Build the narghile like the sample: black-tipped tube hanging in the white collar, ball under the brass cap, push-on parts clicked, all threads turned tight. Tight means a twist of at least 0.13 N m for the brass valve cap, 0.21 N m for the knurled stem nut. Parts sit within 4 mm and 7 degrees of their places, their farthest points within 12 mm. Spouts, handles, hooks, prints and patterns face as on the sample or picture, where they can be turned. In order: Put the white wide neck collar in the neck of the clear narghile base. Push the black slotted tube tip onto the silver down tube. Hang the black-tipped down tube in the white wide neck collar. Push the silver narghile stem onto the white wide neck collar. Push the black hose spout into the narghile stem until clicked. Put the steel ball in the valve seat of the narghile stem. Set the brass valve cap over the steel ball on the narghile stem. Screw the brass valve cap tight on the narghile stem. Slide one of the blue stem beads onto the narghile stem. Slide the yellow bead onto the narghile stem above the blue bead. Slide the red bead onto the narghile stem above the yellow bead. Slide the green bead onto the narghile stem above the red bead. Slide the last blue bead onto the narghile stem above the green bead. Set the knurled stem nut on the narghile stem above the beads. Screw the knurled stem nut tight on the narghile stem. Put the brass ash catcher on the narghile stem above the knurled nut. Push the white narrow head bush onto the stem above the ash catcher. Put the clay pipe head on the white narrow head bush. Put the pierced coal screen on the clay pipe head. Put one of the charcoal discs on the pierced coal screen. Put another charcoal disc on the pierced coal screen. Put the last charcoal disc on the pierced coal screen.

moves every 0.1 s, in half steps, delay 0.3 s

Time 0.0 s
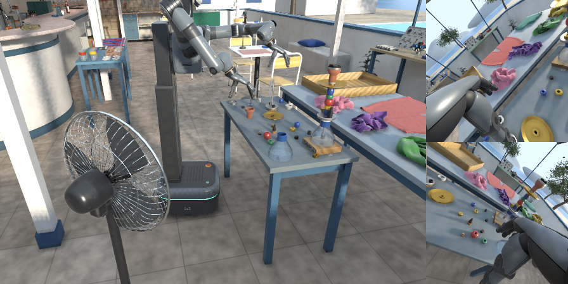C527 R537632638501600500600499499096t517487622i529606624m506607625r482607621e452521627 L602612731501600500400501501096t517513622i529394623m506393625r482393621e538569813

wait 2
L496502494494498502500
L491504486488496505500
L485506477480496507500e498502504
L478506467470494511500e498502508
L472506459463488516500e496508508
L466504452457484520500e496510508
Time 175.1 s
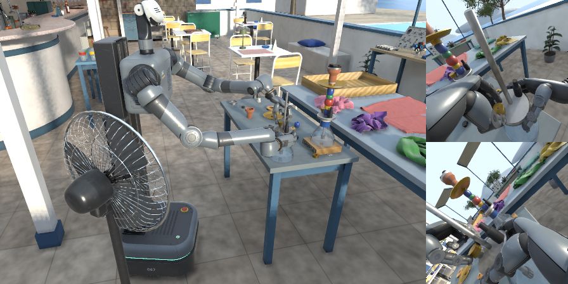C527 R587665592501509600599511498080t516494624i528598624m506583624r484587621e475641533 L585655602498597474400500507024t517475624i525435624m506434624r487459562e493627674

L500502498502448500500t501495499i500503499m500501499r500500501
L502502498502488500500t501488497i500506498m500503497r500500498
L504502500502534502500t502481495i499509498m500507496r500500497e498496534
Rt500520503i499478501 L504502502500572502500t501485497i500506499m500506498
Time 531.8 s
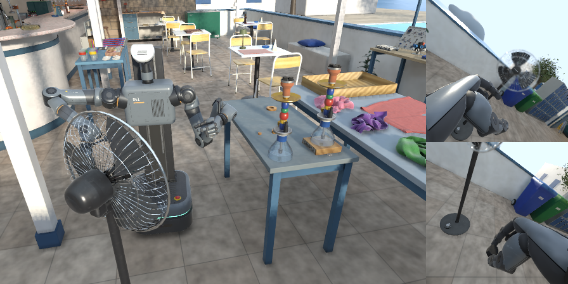C527 R349701552509600498482500402009t517528624i525562625m506545565r487542558e282630635 L480651576406517470470500595028t516484624i526423625m506457575r487460567e482710667

R500456500e500458500 L500458500e500460500
R500458500e500458500 L500456502e500460498
R500462500e500460498 L500460502e500460500
R500460500e500462498 L500462500e500460500
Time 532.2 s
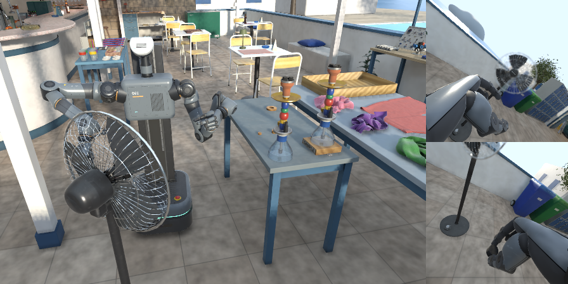C527 R349692552509600498482500402009t517528624i525562625m506545565r487542558e282621635 L480643576406517470470500595028t516484624i526423625m506457575r487460567e482701667

R500460500e500462500 L500460500e500460500
R500460500e500460500 L500458500e500460500
R500460500e500460498 L500460500e500460500
R500460500e500460500 L500462500e500460500
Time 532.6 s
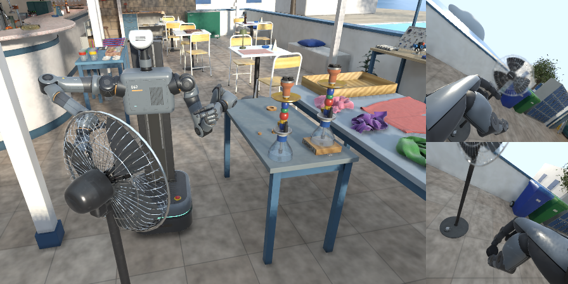C527 R349683552509600498482500402009t517528624i525562625m506545565r487542558e282612635 L480634576406517470470500595028t516484624i526423625m506457575r487460567e482693667

R500462500e500462500 L500462500e498460502
R500464500e500462498 L500464500e496460504
R500470500e500464496 L500470500e492462506
R500478500e500474498 L500478500e494472504
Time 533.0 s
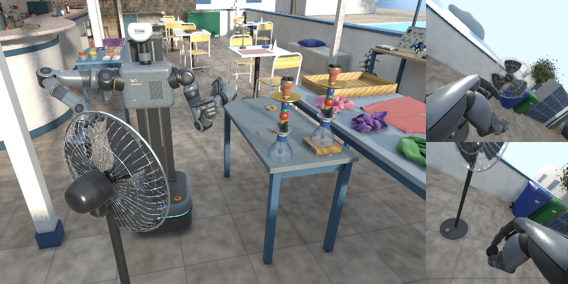C527 R349675552509600498482500402009t517528624i525562625m506545565r487542558e282604635 L480625576406517470470500595028t516484624i526423625m506457575r487460567e482684667

R500484500e500484500 L500484500e498482502
R500490500t501508498e498490502 L500490500
hold
hold
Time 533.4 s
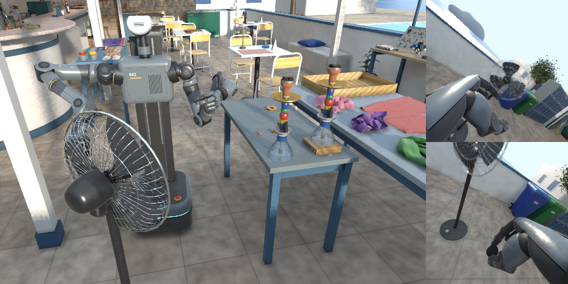C527 R349669552509600498482500402009t517528624i525562625m506545565r487542558e282596634 L480619576406517470470500595028t516484624i526423625m506457575r487460567e481676668

hold
B501500503
B502500509
B503500519
